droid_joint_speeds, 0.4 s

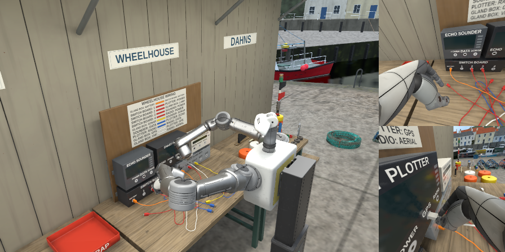R joints 102 20 -111 67 -110 85 -5, 756 -74 181, 64 -1 -77, -1 -100 0, 0, tips 17 41 134, 17 59 136, 7 47 74, -11 44 65. L joints 104 109 -111 130 -116 41 -90, 488 357 253, 18 -38 -91, -90 -43 0, 16, tips 15 -28 134, 16 -74 136, 6 -47 80, -11 -43 71. Torso joints 784. Base. Camera -454 1193 1168, 61 -69 -38, -76 -65 -3

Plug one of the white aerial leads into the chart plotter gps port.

[-0.01, -0.01, 0.00, -0.03, 0.00, -0.01, -0.02, 1.00, 0.003, 0.011, -0.005, 0.002, -0.010, -0.006, 0.000, 0.000, -0.002, 0.000, 0.002, -0.004, 0.00, -0.01, 0.00, -0.01, 0.00, -0.01, 0.00, 0.85, 0.000, 0.000, 0.000, 0.000, 0.000, 0.000, 0.000, 0.000, 0.000, 0.000, 0.000, 0.000, 0.000, 0.000, 0.000, 0.000]
